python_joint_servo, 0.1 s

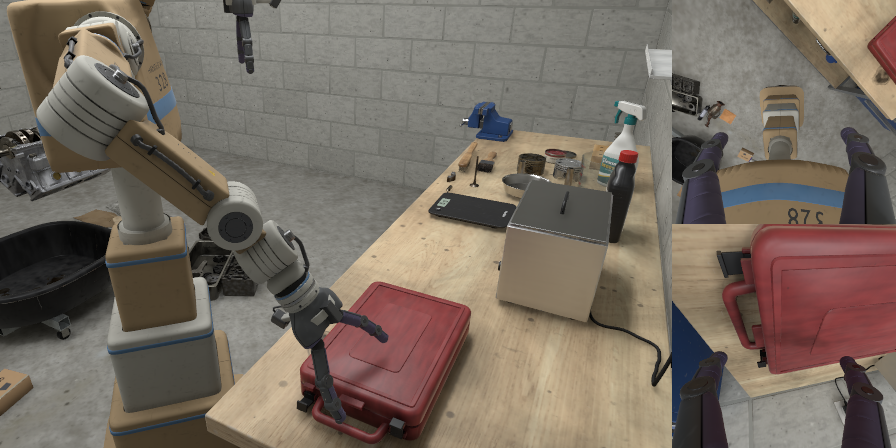R joints 8 89 -52 87 -14 -12 44, 342 -668 84, 51 -24 -83, 69 68 23, 126, tips 0 -74 146, 0 74 147. L joints 155 -15 -114 85 -44 65 -66, 282 -34 445, 0 0 -100, 0 -100 0, 126, tips 0 75 146, 0 -74 147. Torso joints 690. Camera 149 -1197 609, 25 86 -44, 96 -29 -1
right.servo_j([0.138, 1.554, -0.911, 1.524, -0.236, -0.215, 0.768])
right.gripper.move(0.126)
right.move_thumb(0.000, -0.074, 0.146)
right.move_index(0.000, 0.074, 0.147)
left.servo_j([2.697, -0.262, -1.994, 1.476, -0.769, 1.130, -1.148])
left.gripper.move(0.126)
left.move_thumb(0.000, 0.075, 0.146)
left.move_index(0.000, -0.074, 0.147)
torso.move(0.690)

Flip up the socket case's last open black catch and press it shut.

right.servo_j([0.052, 1.651, -0.994, 1.697, -0.094, -0.267, 0.857])
right.move_thumb(0.000, -0.075, 0.146)
left.servo_j([2.696, -0.262, -1.994, 1.475, -0.769, 1.130, -1.148])
